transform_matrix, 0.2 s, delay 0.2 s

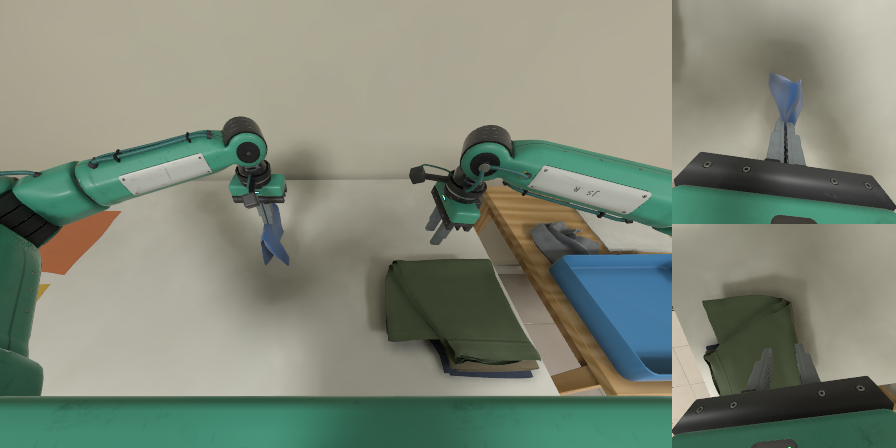R 489 -224 201, 0 11 -99, 100 0 0, 31. L 549 169 186, 1 0 -100, 1 100 0, 2. Base. Head 0 48. Camera 134 0 628, 67 0 -75, 0 -100 0
right matrix: -0.002 1.000 0.003 0.489 0.994 0.002 0.110 -0.224 0.110 0.004 -0.994 0.201; gripper: 0.031
left matrix: -1.000 0.015 0.005 0.549 0.015 1.000 -0.001 0.169 -0.005 -0.001 -1.000 0.186; gripper: 0.002
base: 0.000 0.000 0.000
head: 0.000 0.837

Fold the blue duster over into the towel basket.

right matrix: -0.002 1.000 0.003 0.489 0.994 0.001 0.110 -0.224 0.110 0.004 -0.994 0.201
left matrix: -1.000 0.014 -0.001 0.520 0.014 1.000 0.002 0.214 0.001 0.002 -1.000 0.212; gripper: 0.000
